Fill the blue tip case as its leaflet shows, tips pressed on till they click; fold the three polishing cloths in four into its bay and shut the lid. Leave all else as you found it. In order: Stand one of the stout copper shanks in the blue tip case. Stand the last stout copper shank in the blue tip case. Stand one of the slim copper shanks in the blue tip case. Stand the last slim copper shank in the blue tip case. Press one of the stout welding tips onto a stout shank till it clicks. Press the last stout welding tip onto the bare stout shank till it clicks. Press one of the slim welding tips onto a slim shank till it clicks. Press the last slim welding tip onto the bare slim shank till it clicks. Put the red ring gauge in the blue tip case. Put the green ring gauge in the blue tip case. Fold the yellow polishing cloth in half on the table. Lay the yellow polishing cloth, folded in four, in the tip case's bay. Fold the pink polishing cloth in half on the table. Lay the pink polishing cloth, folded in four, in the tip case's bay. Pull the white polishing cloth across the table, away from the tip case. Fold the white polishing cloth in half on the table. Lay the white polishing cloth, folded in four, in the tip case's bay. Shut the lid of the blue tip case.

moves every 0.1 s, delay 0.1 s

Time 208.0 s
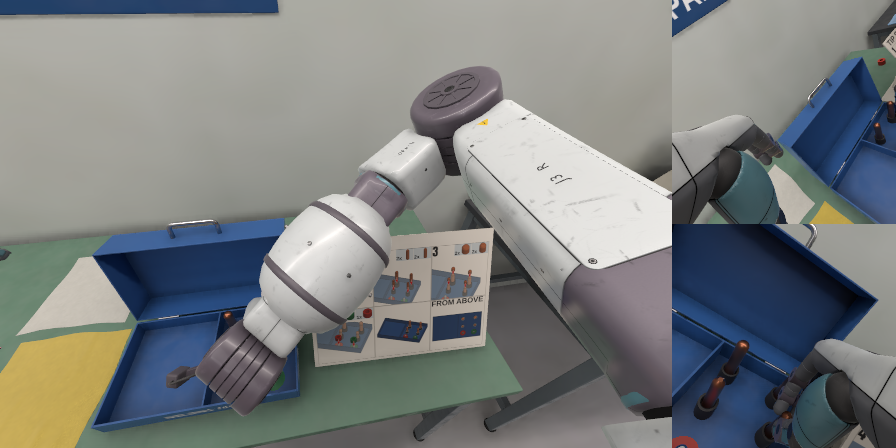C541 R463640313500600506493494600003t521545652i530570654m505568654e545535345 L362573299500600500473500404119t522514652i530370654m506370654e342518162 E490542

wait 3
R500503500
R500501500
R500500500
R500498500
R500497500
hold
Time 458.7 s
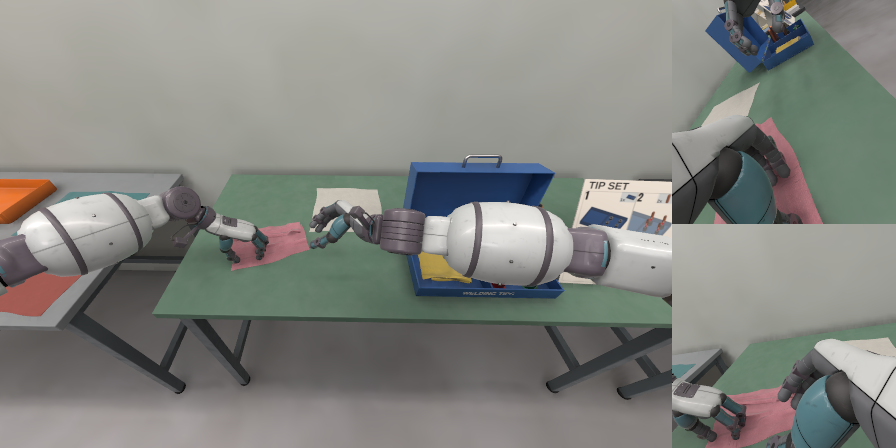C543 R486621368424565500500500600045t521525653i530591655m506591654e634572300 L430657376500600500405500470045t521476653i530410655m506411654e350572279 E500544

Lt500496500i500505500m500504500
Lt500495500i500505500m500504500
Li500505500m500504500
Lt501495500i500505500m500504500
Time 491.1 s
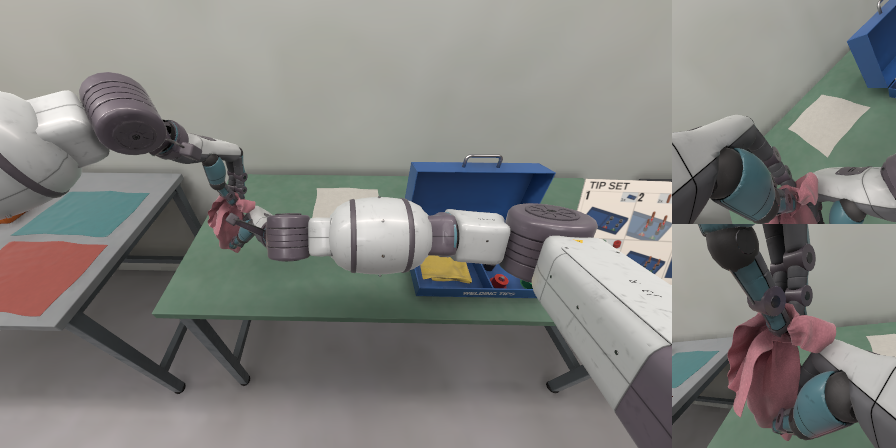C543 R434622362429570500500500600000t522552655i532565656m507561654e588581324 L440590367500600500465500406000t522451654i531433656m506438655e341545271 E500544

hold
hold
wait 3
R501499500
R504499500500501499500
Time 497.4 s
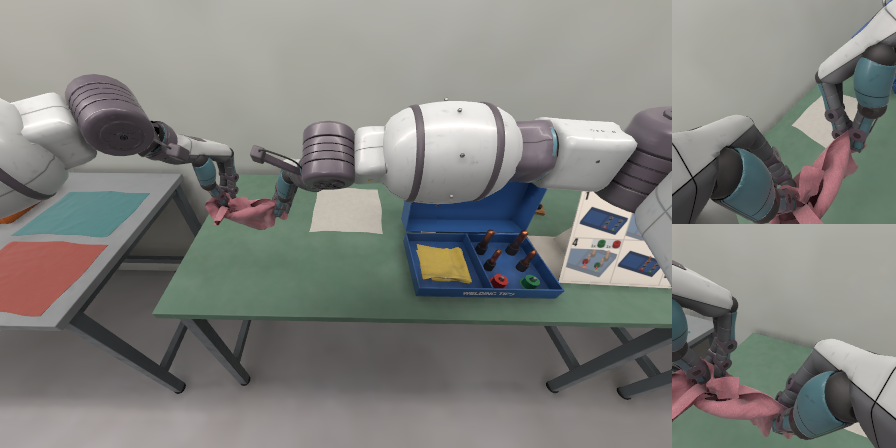C543 R466595365457590497494500600000t522552655i533566656m507561654e607541324 L435590367500600500466500406000t522451654i531433656m506438655e339545267 E500544

R497477500500499497500e495482502 L499492500
R497478500e494483502 L499492500
R498479500500500497500 L499492500
R498478500500499497500 L499492500
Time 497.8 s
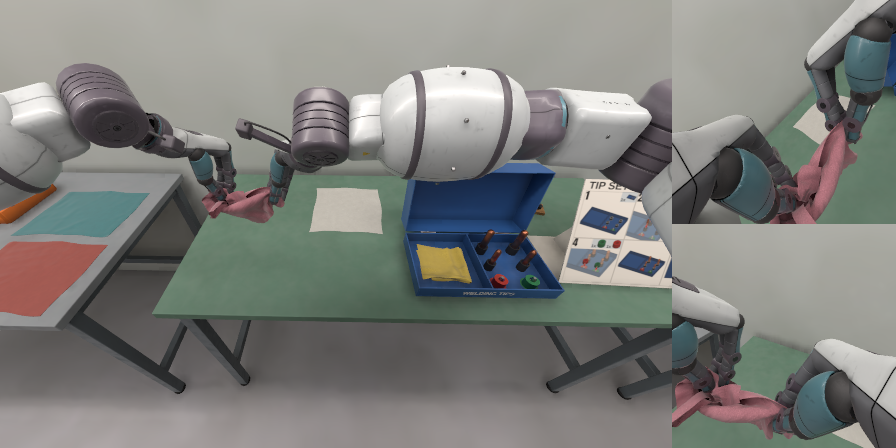C543 R465585365461592497493500600000t522552655i533566656m507561654e604534325 L435587367500600500466500406000t522451654i531433656m506438655e339544267 E500544

R498478500500499497500 L499493500499500501500
R498481500 L499494500
R498483500500499498500 L500494501e500495501
R499488500500499498500 L500495501
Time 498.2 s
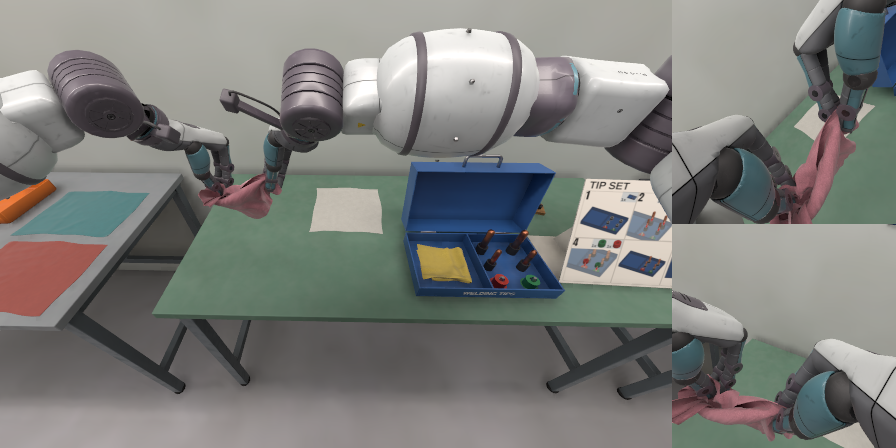C543 R465576365464593497492500600000t522552655i533566656m507561654e602527326 L434584367500600499466499406000t522451654i531433656m506438655e339543268 E500544

R499492501
hold
R500499500
L500500500
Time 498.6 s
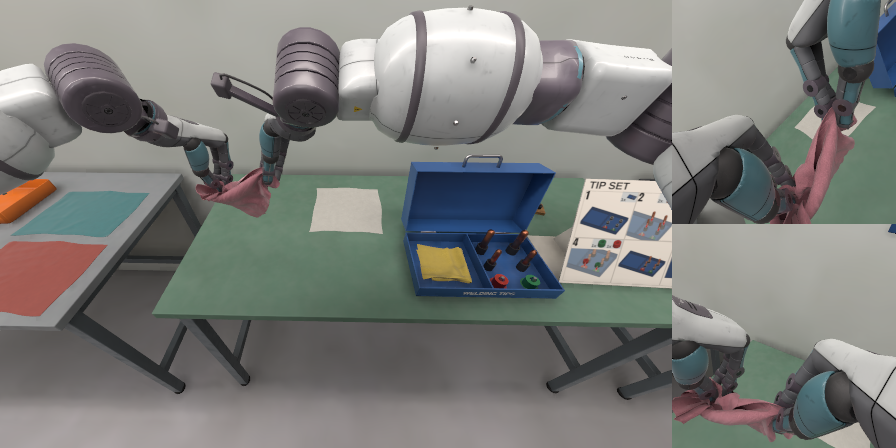C543 R464573365466594497491500600000t522552655i533566656m507561654e601524326 L434583368499600499466499406000t522451654i531433656m506438655e339542268 E500544

hold
hold
Lt502474490i498518493m501509495
Lt501486494i499508496m500499497
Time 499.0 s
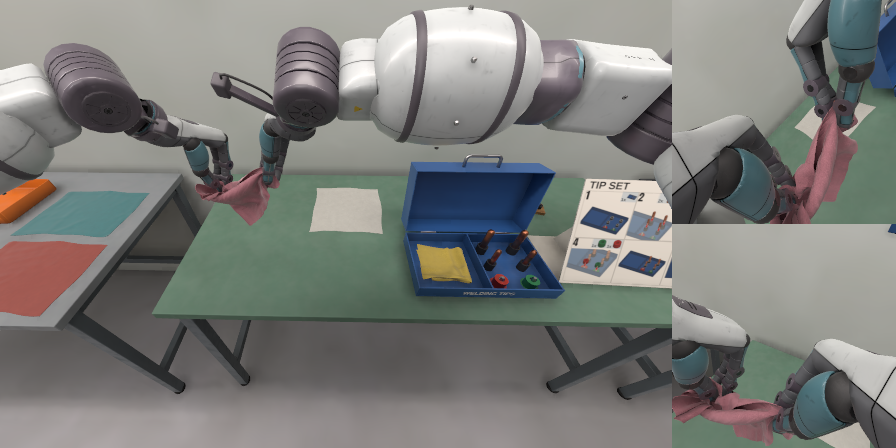C543 R464573365466594497491500600000t522552655i533566656m507561654e601524326 L434583367499600499466499406000t522451654i531433656m506438655e339542268 E500544

Lt500507498i500487500m500484499
Lt500520499i500482500m500478500
Lt500524500i500482499m501482500
Lt500517501i500487499m501487500
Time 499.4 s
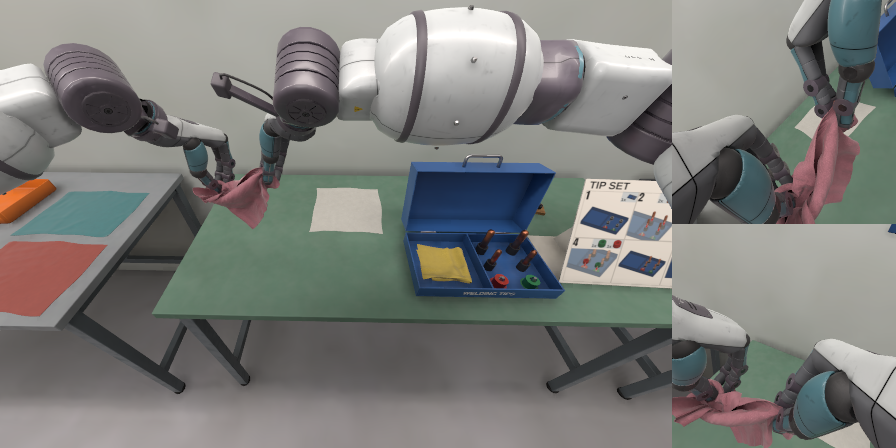C543 R464573365466594497491500600000t522552655i533566656m507561654e601524326 L434583367499600499466499406012t522456652i530424655m505425654e339542268 E500544

Lt500506500i500494499
Li500498500
hold
hold
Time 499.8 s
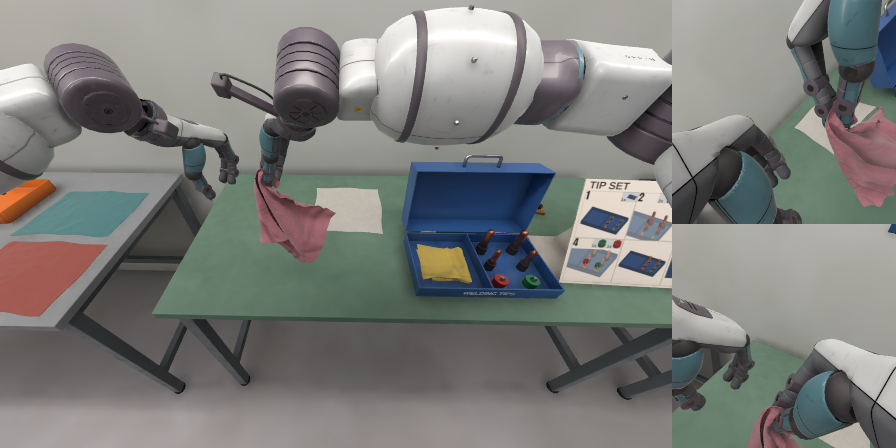C543 R464573365466594497491500600000t522552655i533566656m507561654e601524326 L434583367499600499466499406041t521473653i530411654m506412654e339542268 E500544

hold
hold
hold
hold
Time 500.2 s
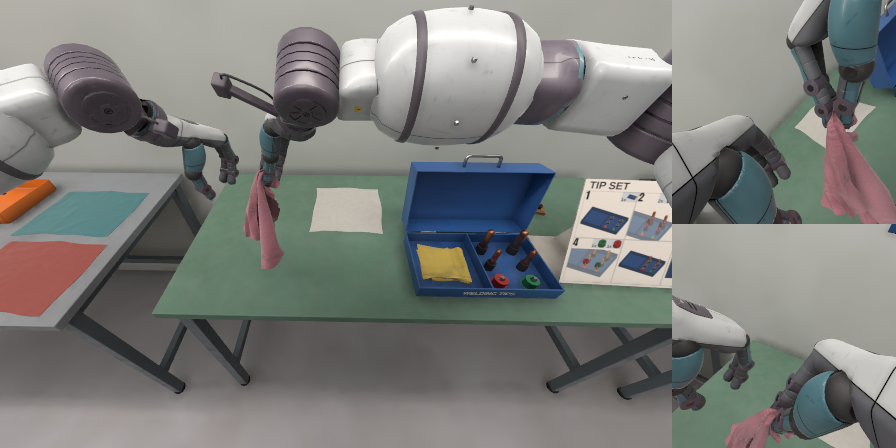C543 R464573365466594497491500600000t522552655i533566656m507561654e601524326 L434583367499600499466499406040t521473653i530412654m506412654e339542268 E500544

hold
hold
hold
hold
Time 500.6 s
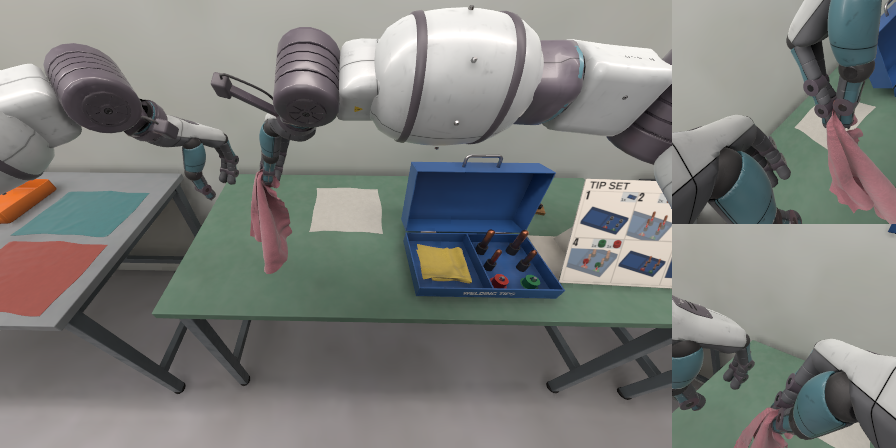C543 R464573365466594497491500600000t522552655i533566656m507561654e601524326 L434583367499600499466499406040t521473653i530412654m506412654e339542268 E500544

hold
hold
hold
hold
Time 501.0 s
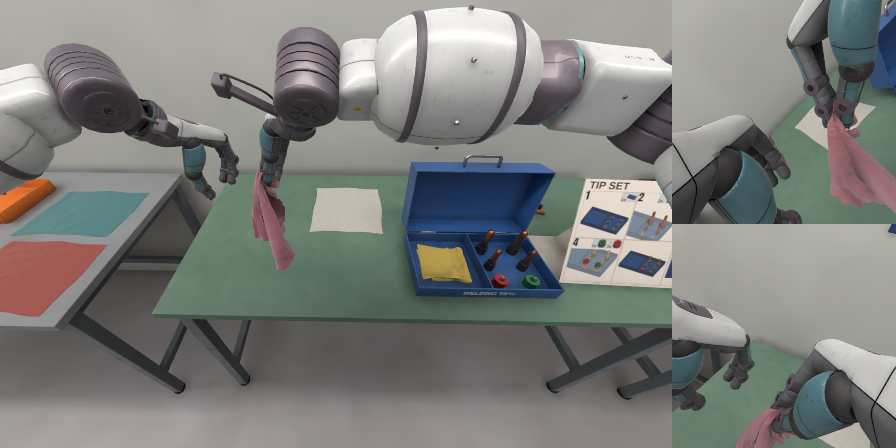C543 R464573365466594497491500600000t522552655i533566656m507561654e601524326 L434583367499600499466499406040t521473653i530412654m506412654e339542268 E500544

hold
L496500500500499498500
L492501500499497496500
L484503500498496493500
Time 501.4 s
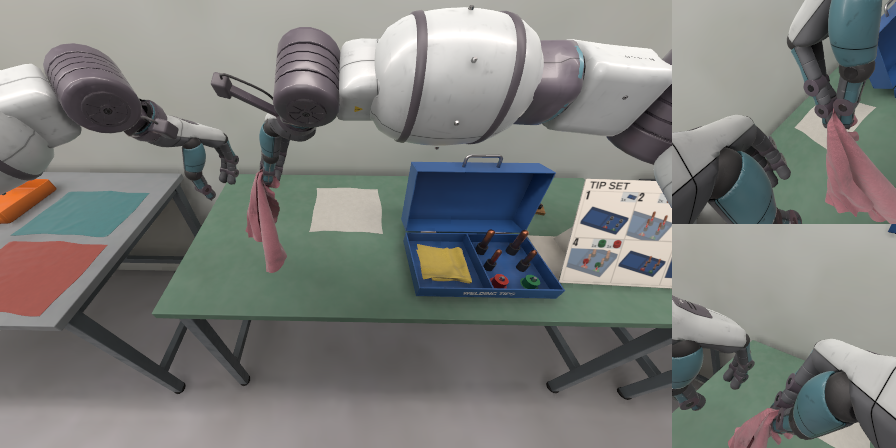C543 R464573365466594497491500600000t522552655i533566656m507561654e601524326 L433583367501600499467500406040t521473653i530412654m506412654e338543266 E500544

L478504500498495490500
L473506500497493486500
L472508500496492484500
L477515500497493484500
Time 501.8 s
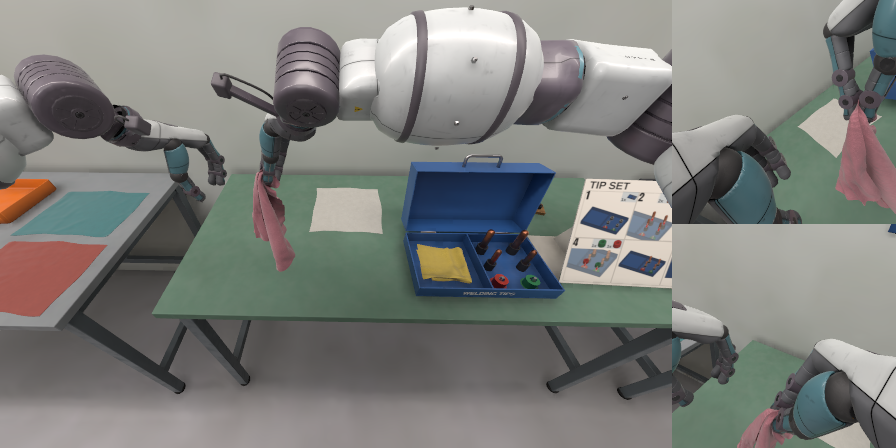C543 R464573365466594497491500600000t522552655i533566656m507561654e601524326 L426584367515599497474501404040t521473653i530412654m506412654e335544258 E500544

L485522500497493483500
L491529501498494483500
L495532501498494483500
L497534500498494483500
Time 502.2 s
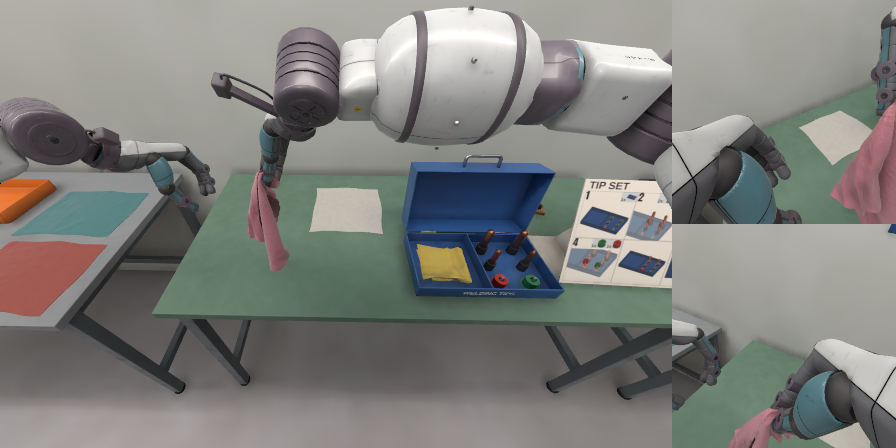C543 R464573365466594497491500600000t522552655i533566656m507561654e601524326 L420592367538592495484501401040t521473653i530412654m506412654e332546248 E500544

L497534499498494482500
L497534499499494482500e498505490
L497534500499494483500
L498531500499495484500
